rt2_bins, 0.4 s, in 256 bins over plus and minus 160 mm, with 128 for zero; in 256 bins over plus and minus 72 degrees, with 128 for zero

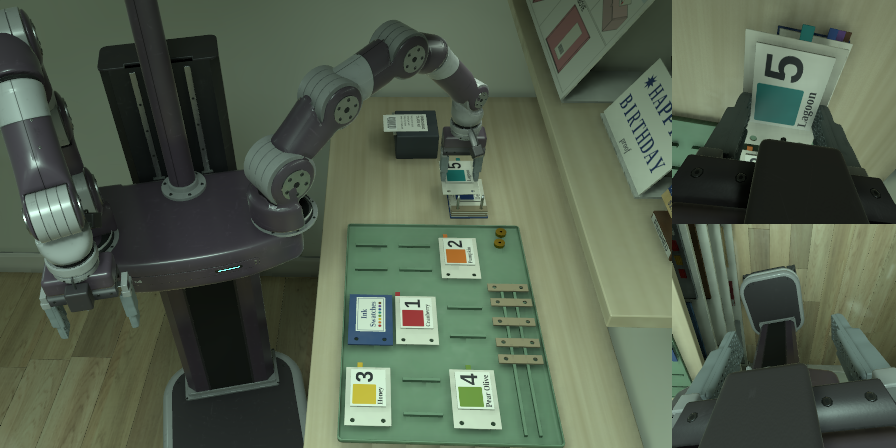R 326 -123 309, 0 0 -100, 0 -100 0, 94. L -150 625 88, 0 0 -100, 21 98 0, 65. Base. Camera 1040 132 1122, -72 12 -69, 18 98 -3

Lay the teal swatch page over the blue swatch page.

0 128 128 128 128 128 128 0 132 145 124 127 128 128 86 128 128 128
